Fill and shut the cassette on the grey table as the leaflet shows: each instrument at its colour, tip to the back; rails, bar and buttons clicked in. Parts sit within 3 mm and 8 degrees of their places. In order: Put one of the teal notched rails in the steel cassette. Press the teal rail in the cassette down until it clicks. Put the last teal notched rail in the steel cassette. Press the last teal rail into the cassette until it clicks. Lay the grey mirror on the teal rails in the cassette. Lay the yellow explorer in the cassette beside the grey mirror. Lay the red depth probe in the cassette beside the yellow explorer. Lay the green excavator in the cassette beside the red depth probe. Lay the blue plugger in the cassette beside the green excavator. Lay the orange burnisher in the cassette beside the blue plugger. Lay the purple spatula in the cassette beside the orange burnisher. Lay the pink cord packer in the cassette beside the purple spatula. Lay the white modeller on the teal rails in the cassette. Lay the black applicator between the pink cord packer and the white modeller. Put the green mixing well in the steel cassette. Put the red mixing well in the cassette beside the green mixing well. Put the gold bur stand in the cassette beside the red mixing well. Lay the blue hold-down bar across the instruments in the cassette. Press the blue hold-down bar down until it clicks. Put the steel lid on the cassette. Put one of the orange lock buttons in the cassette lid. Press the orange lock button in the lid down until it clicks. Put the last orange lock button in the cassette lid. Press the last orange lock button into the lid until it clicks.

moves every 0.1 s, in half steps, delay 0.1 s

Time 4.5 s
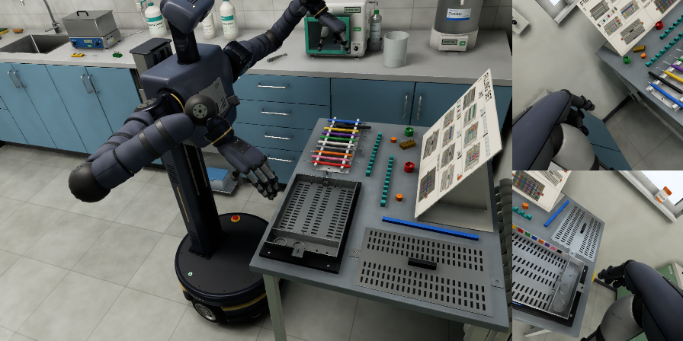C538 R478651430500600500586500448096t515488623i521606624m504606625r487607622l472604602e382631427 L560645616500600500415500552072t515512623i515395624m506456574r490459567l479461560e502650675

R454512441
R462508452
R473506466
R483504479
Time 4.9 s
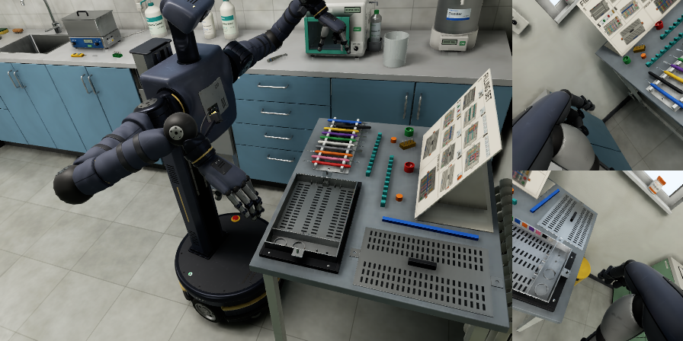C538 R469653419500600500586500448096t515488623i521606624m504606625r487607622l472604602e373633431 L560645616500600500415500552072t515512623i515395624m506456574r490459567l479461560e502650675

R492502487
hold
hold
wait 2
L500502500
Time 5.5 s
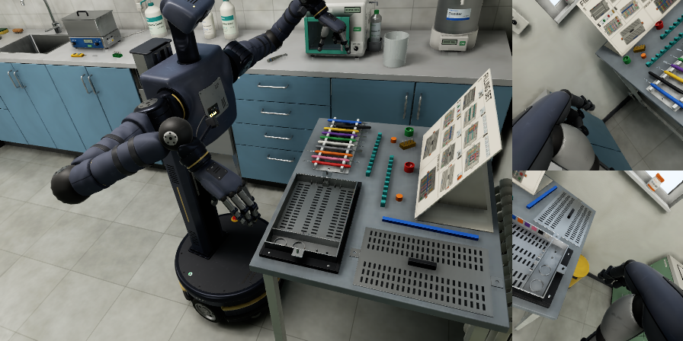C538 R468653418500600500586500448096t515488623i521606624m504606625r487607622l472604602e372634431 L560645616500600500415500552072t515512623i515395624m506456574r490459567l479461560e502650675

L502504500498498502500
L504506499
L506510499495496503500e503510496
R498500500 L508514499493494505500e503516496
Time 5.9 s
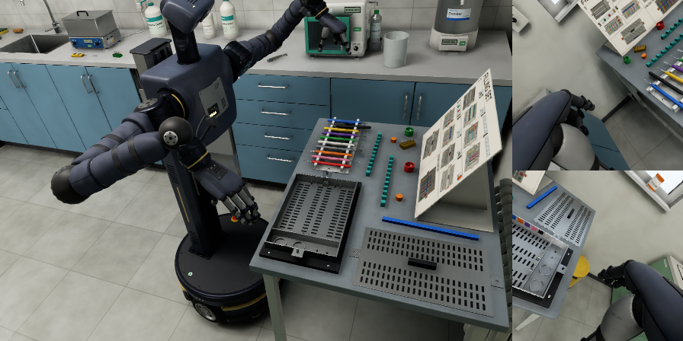C538 R468653418500600500586500448096t515488623i521606624m504606625r487607622l472604602e372634431 L560646616499600499414500551072t515512623i515395624m506456574r490459567l479461560e502650675

L510518497493494505500e503516494
L511520495493494505500e503516494
L511522492491494507500e505518493
L514528490491492509500e507524491
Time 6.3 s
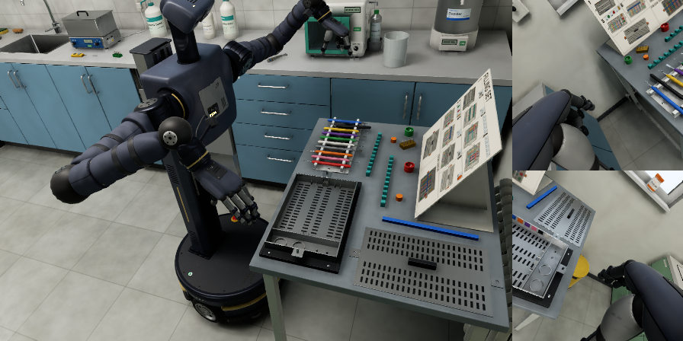C538 R468653418500600500586500448096t515488623i521606624m504606625r487607622l472604602e372634431 L563651615494599492411498546072t515512623i515395624m506456574r490459567l479461560e503655674

L516530486491492509500e508524489
L517532482489492508500e510526485
L517534478489492508500e510528485
L518536472488494510500e515528482
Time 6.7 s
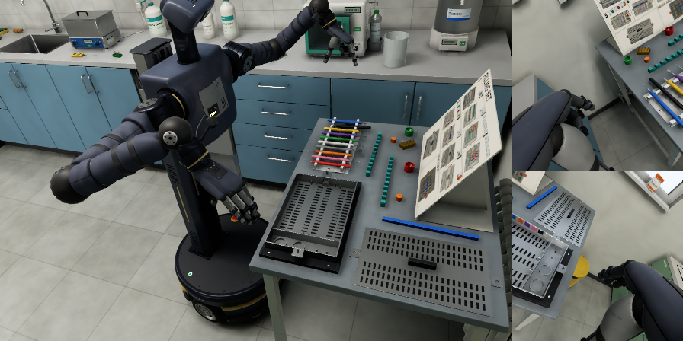C538 R468653418500600500586500448096t515488623i521606624m504606625r487607622l472604602e372634431 L566657611488598484409496542072t515512623i515395624m506456574r490459567l479461560e504659672

L519536464488494510500e520530477
L518536458488494510500e522530473
L519538452488494510500e522528473
L518536444490496511500e527526470
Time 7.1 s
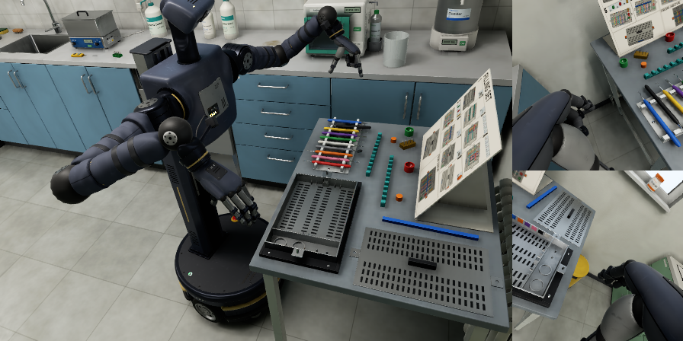C538 R468653418500600500586500448096t515488623i521606624m504606625r487607622l472604602e372634431 L570666601480595474408491538072t515512623i515395624m506456574r490459567l479461560e509667665

L515534436490498511500e531526464
L514532429490500511500e532524460
L513530423493500509500e534520458
L512526419495500507500e537514455
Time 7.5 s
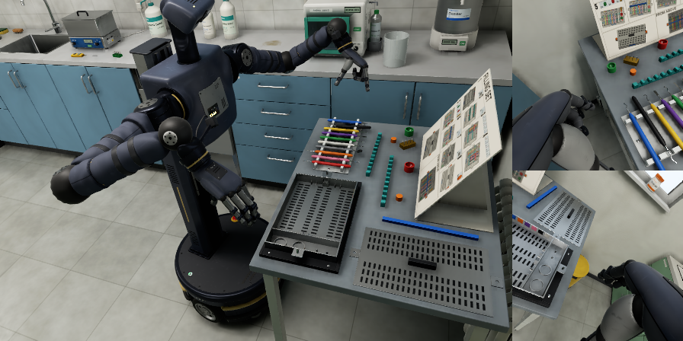C538 R468653418500600500586500448096t515488623i521606624m504606625r487607622l472604602e372634431 L573673585472591468409485538072t515512623i515395624m506456574r490459567l479461560e517671657

L508522414497502508500e539510453
R500500500 L505518412497504506500e541502453
L503514409499504504500e541498453
L499510411502504500500e539492451
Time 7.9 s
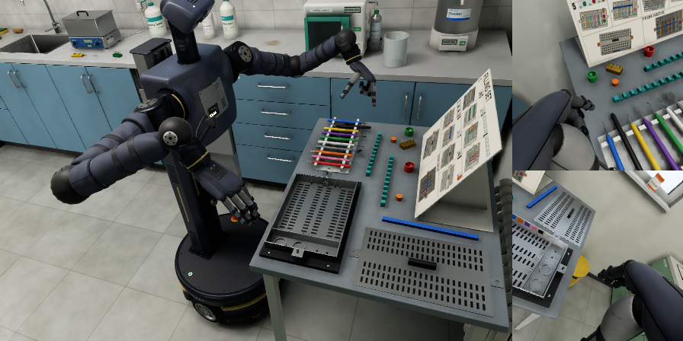C538 R468653418500600500586500448096t515488623i521606624m504606625r487607622l472604602e372634431 L574677568467589468410481540072t515512623i515395624m506456574r490459567l479461560e524672649

L497508413504504499500e539486451
L494506414504504499500e539480451
L494502418505504497500e537474453
L493500424507504493500e535468453
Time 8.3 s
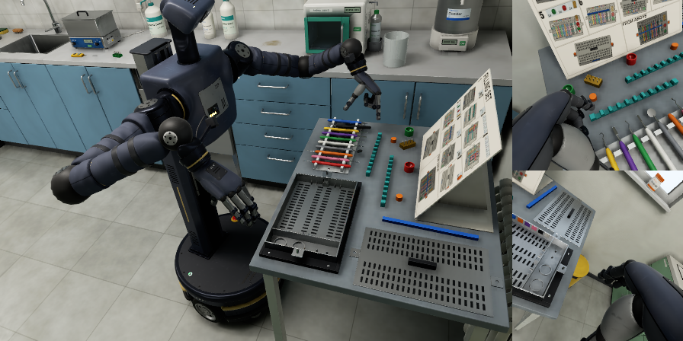C538 R468653418500600500586500448096t515488623i521606624m504606625r487607622l472604602e372634431 L573679549466590472412480543072t515512623i515395624m506456574r490459567l479461560e533669637

L494500430509504491500e533466454
L495498437510504489500e530462458
L496496443510504489500e526460459
L497496451510502487500e524456461
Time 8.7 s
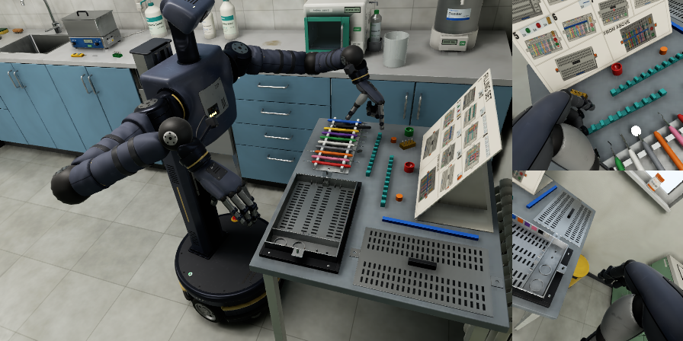C538 R468653418500600500586500448096t515488623i521606624m504606625r487607622l472604602e372634431 L572679534472594481412483545072t515512623i515395624m506456574r490459567l479461560e541661627

L500496458510500487500e521454465
L503496464510500485500e517460468
L505494468510500485500e514458472
L506494475510498485500e512458475
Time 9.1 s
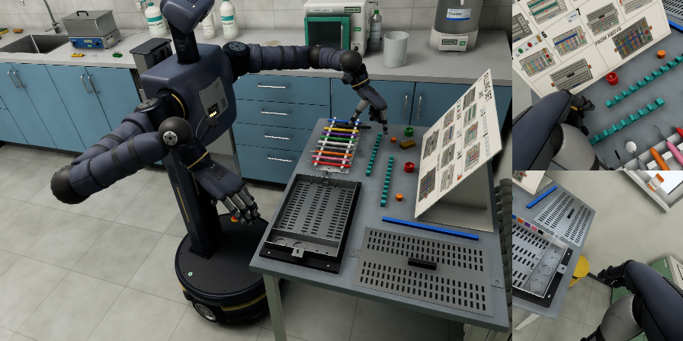C538 R468653418500600500586500448096t515488623i521606624m504606625r487607622l472604602e372634431 L573678524483598490411489544072t515512623i515395624m506456574r490459567l479461560e546650618

L507492481508498487500e509460479
L508492485508498487500e507464483
L510492489508498487500e505468480
L509492491506500489500e504468488
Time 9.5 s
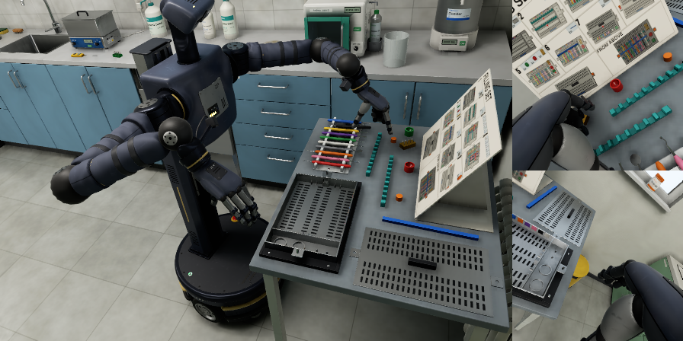C538 R468653418500600500586500448096t515488623i521606624m504606625r487607622l472604602e372633431 L576677521493600496409495542072t515512623i515395624m506456574r490459567l479461560e548641613

L509494493505498491500e503470492
L509496495505498493500e501480490
L507494497503500494500e501486492
L504496499503500496500e501492496
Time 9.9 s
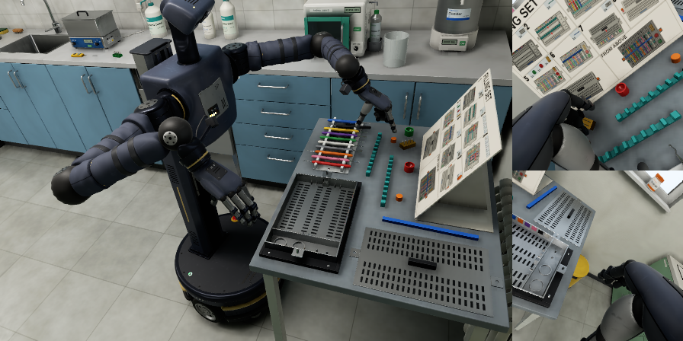C538 R468653417500600500586500448096t515488623i521606624m504606625r487607622l472604602e372634431 L578676520499600499409499541072t515512623i515395624m506456574r490459567l479461560e548636611

Le500496498
L502500500500500498500
hold
hold
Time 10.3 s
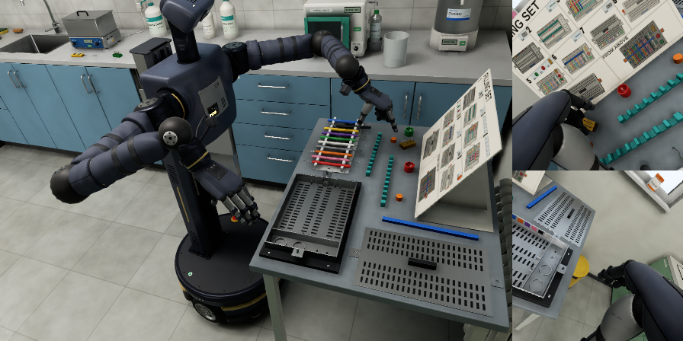C538 R468653418500600500586500448096t515488623i521606624m504606625r487607622l472604602e372633431 L578675520500600500409500541072t515512623i515395624m506456574r490459567l479461560e548636611

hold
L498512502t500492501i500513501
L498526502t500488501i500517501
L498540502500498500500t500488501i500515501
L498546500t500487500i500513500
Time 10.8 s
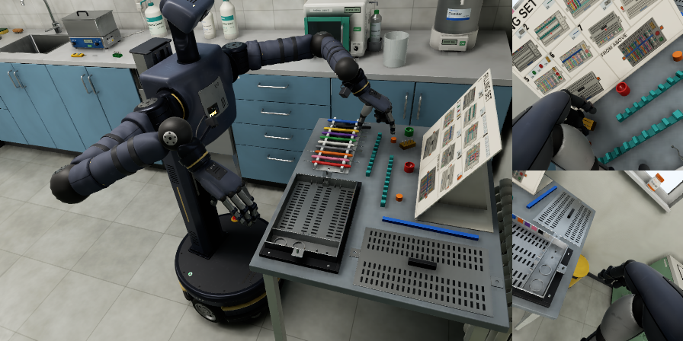C538 R468653418500600500586500448096t515488623i521606624m504606625r487607622l472604602e372633431 L578679520500600500409500541056t515503624i515409625m506456574r490459567l479461560e548639611

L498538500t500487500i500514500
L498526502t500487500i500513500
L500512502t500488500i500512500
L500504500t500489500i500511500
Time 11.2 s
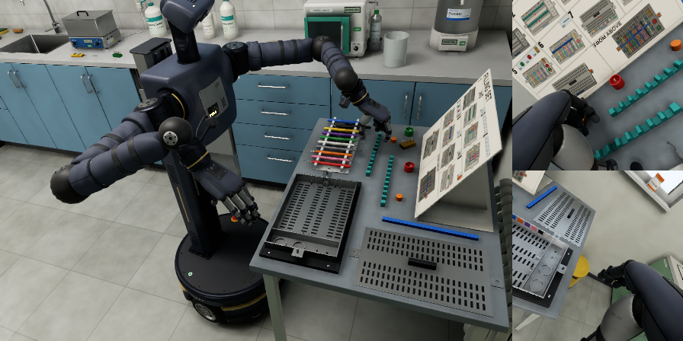C538 R468653418500600500586500448096t515488623i521606624m504606625r487607622l472604602e372633431 L578687520500600500408500540033t515488624i515424625m506456574r490459567l479461560e548642611

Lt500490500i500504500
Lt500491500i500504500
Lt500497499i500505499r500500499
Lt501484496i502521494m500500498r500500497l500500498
